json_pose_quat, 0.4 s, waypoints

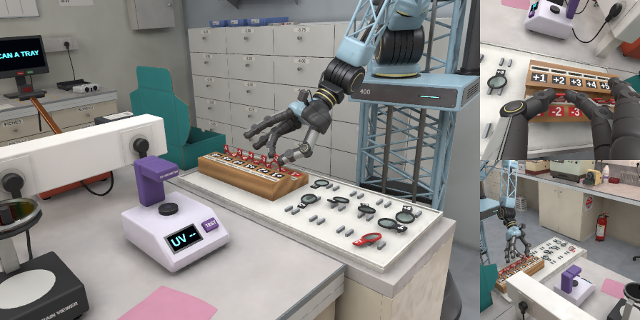R 657 -76 90, 71 -28 -64, -15 -96 26, 13, tips 0 -19 175, 30 96 176, 0 17 177, -30 95 176. Camera 1427 468 430, -70 -62 -35, -65 76 -5
{"arm": {"position": [0.657, -0.076, 0.090], "rotation": [0.149, 0.906, -0.018, 0.396], "gripper": 0.013, "thumb": [0.000, -0.019, 0.175], "index": [0.030, 0.096, 0.176], "middle": [0.000, 0.017, 0.177], "ring": [-0.030, 0.095, 0.176]}}

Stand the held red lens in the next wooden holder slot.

{"arm": {"position": [0.657, -0.076, 0.081], "gripper": 0.000, "thumb": [0.000, -0.012, 0.173], "middle": [0.000, 0.007, 0.174]}}
